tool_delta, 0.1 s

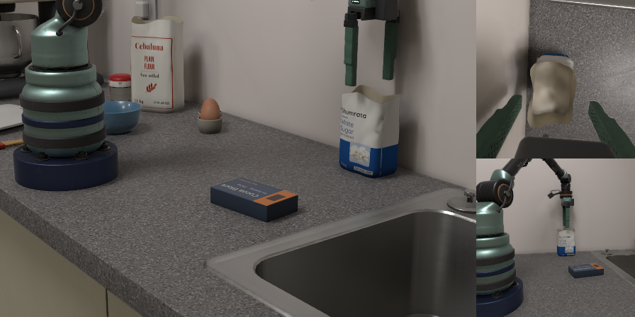R 227 243 1314, 1 100 0, -80 1 -60, 80. Camera 414, 0 29 96, 100 0 0

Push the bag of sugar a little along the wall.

R500532492500500500500
